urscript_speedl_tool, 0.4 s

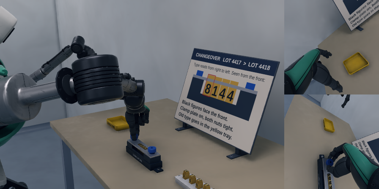R -43 442 1083, 2 100 1, 5 -1 100, 18, tips 14 30 124, 23 64 125, 5 63 125, -10 42 56, -22 41 51. L -167 353 1399, 0 100 0, -88 0 -48, 96, tips 15 12 123, 23 -106 124, 6 -106 125, -10 -40 66, -21 -39 60. Base. Camera 511, -1 27 96, 100 4 0

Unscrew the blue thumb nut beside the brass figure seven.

speedl(in_tool([-0.004, -0.002, -0.001, 0.01, 0.00, -1.66]), a=5) # right
rq_move(248) # right
set_thumb([0.000, 0.000, 0.000]) # right
set_index([0.000, 0.000, 0.000]) # right
set_middle([0.000, 0.000, 0.000]) # right
set_ring([0.000, 0.000, 0.000]) # right
set_little([0.000, 0.000, 0.000]) # right
speedl(in_tool([0.000, 0.000, 0.000, 0.00, 0.00, 0.00]), a=5) # left
rq_move(0) # left
set_thumb([0.000, 0.000, 0.000]) # left
set_index([0.000, 0.000, 0.000]) # left
set_middle([0.000, 0.000, 0.000]) # left
set_ring([0.000, 0.000, 0.000]) # left
set_little([0.000, 0.000, 0.000]) # left
set_base([0.000, 0.000, 0.000])
